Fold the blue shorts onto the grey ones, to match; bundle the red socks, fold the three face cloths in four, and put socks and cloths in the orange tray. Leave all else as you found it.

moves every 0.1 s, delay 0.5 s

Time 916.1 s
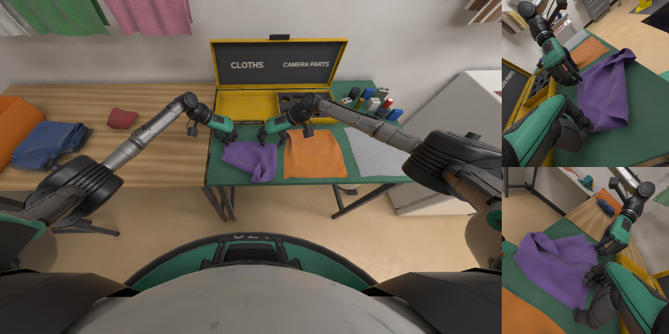C560 R522634355498600501400498506048t515515624i521578625m504578625r487579622l472581609e589563288 L478635357500600499401500489000t511459621i522453625m504444623r487453622l472451609e419575282 E500557

hold
hold
hold
R500500499
R500502500
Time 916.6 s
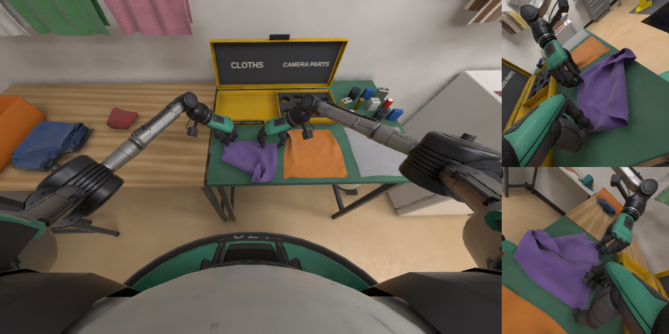C560 R522636355498600500400497506048t515515624i521578625m504578625r487579622l472581609e588563288 L478635357500600499401500489000t511459621i522453625m504444623r487453622l472451609e419575282 E500557

R500504500
R500504500
R500504499
hold
hold
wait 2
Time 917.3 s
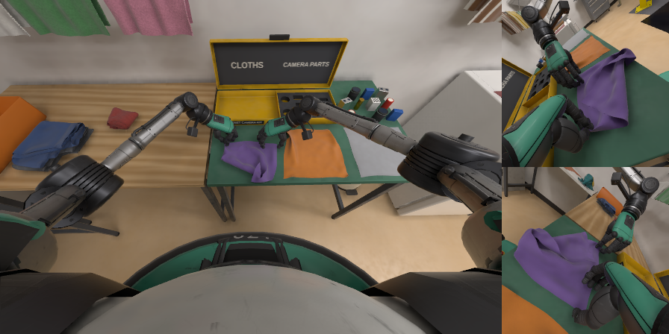C560 R522636355498600501400498506048t516515624i521578625m504578625r487579622l472581609e587564288 L478634357500600499401500489000t511459621i522453625m504444623r487453622l472451609e419575283 E500557

Rt499501500
hold
Rt499501501
Rm500501501
R500504499499500500500t499505500i500495500m500496500r500495500l500495500
Rm500495500
R499504500500500500500t500505500i500495500m500495500r500495500l500495500
R498503500i500495500m500495500r500495500l500495500
R497503499t500506500i500495500m500495500r500495500l500495500
R497504499i500495500m500494500r500495500l500495500
R496504500t500507499i500495500r500495500l500495500
R496504500i500495500m500494499r500495500l500495500
